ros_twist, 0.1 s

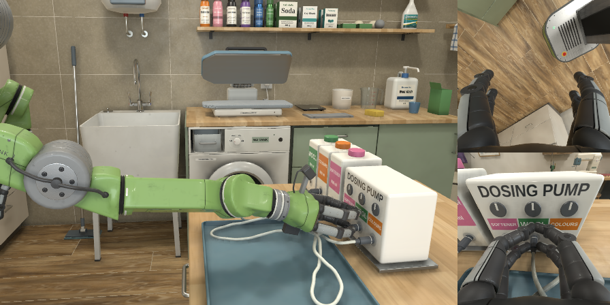R 291 -811 66, 26 -93 -26, -96 -27 0, 0, tips 19 -3 147, 18 6 148, -18 11 146, -18 -13 146. L 385 -57 35, 0 0 -100, -86 51 0, 126, tips 18 74 147, 18 -74 147, -18 -74 147, -18 74 147. Base. Camera -464 -622 400, 96 8 -26, 8 -100 1

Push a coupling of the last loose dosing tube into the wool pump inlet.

right_twist: {linear: {x: 0.000, y: 0.000, z: 0.000}, angular: {x: 0.00, y: 0.00, z: 0.00}}
right_gripper: {position: 0.000}
right_thumb: {thumb_x: 0.000, thumb_y: -0.105, thumb_z: 0.066}
right_index: {index_x: 0.000, index_y: 0.110, index_z: 0.109}
right_middle: {middle_x: 0.000, middle_y: 0.096, middle_z: 0.085}
right_ring: {ring_x: 0.000, ring_y: -0.089, ring_z: 0.077}
left_twist: {linear: {x: 0.001, y: -0.003, z: -0.001}, angular: {x: 0.00, y: 0.00, z: 0.00}}
left_gripper: {position: 0.126}
left_thumb: {thumb_x: 0.000, thumb_y: 0.000, thumb_z: 0.000}
left_index: {index_x: 0.000, index_y: 0.000, index_z: 0.000}
left_middle: {middle_x: 0.000, middle_y: 0.000, middle_z: 0.000}
left_ring: {ring_x: 0.000, ring_y: 0.000, ring_z: 0.000}
cmd_vel: {linear: {x: 0.000, y: 0.000}, angular: {z: 0.00}}
